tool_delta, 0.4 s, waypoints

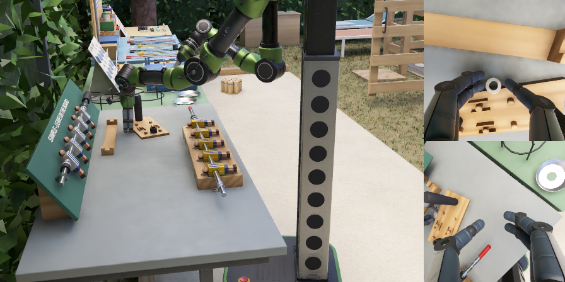R -162 529 2233, -36 93 12, 58 12 81, 33, tips 0 -26 145, 12 24 147, -12 25 146. L -361 677 2016, -6 100 -4, -16 3 99, 33, tips 0 26 145, 12 -25 146, -12 -25 147. Base. Camera 1514, -1 35 94, 100 3 0

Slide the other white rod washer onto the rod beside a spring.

R500500500500500500501t500501500i500500500m500500500 L499499501500500500488t500493501i500506500m500507500 B500500500
